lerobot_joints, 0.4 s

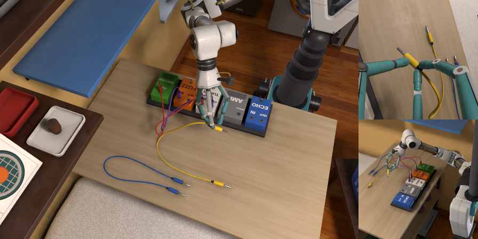R joints 54 54 -30 112 72 -90 84, 666 -287 946, 41 29 -87, 70 -71 9, 15, tips 0 -24 200, 8 3 201, -8 3 201. Torso joints 281. Base. Camera 1209 -174 1842, -49 -21 -84, -37 93 -2
{"j1.pos": 53.5, "j2.pos": 54.1, "j3.pos": -29.8, "j4.pos": 111.8, "j5.pos": 72.1, "j6.pos": -89.5, "j7.pos": 84.3, "grip.pos": 9, "thumb_x.pos": 0.0, "thumb_y.pos": -24.4, "thumb_z.pos": 199.7, "index_x.pos": 7.9, "index_y.pos": 3.3, "index_z.pos": 201.2, "middle_x.pos": -8.0, "middle_y.pos": 3.3, "middle_z.pos": 201.1, "t1.pos": 280.8, "forward.pos": 0.0, "left.pos": 0.0, "turn_left.pos": 0.0}

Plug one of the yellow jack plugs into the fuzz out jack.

{"j1.pos": 53.9, "j2.pos": 53.6, "j3.pos": -30.3, "j4.pos": 111.4, "j5.pos": 71.7, "j6.pos": -89.7, "j7.pos": 84.3, "grip.pos": 0, "thumb_x.pos": 0.0, "thumb_y.pos": -24.4, "thumb_z.pos": 199.6, "index_x.pos": -1.8, "index_y.pos": 2.3, "index_z.pos": 198.3, "middle_x.pos": 1.6, "middle_y.pos": 2.4, "middle_z.pos": 198.2, "t1.pos": 280.8, "forward.pos": -81.2, "left.pos": -31.7, "turn_left.pos": 0.0}
